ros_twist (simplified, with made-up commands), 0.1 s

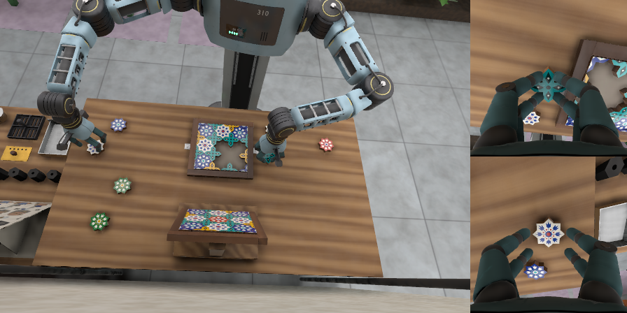R 523 -466 50, 0 0 -100, -9 -100 0, 53, tips 19 -35 131, 19 34 131, -19 34 131, -19 -34 131. L 445 149 58, -1 1 -100, 29 -96 -1, 12, tips 19 14 131, 19 -15 131, -19 -14 131, -19 14 131. Base. Camera 867 36 897, -42 0 -91, -17 98 8

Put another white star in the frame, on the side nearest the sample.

right_twist: {linear: {x: 0.000, y: -0.005, z: -0.003}, angular: {x: 0.00, y: 0.00, z: 0.00}}
right_gripper: {position: 0.053}
right_thumb: {thumb_x: 0.000, thumb_y: 0.000, thumb_z: 0.000}
right_index: {index_x: 0.000, index_y: 0.000, index_z: 0.000}
right_middle: {middle_x: 0.000, middle_y: 0.000, middle_z: 0.000}
right_ring: {ring_x: 0.000, ring_y: 0.000, ring_z: 0.000}
left_twist: {linear: {x: 0.008, y: -0.239, z: -0.003}, angular: {x: 0.02, y: 0.02, z: -0.23}}
left_gripper: {position: 0.000}
left_thumb: {thumb_x: 0.000, thumb_y: 0.000, thumb_z: 0.000}
left_index: {index_x: 0.000, index_y: 0.000, index_z: 0.000}
left_middle: {middle_x: 0.000, middle_y: 0.000, middle_z: 0.000}
left_ring: {ring_x: 0.000, ring_y: 0.000, ring_z: 0.000}
cmd_vel: {linear: {x: 0.000, y: 0.000}, angular: {z: 0.00}}
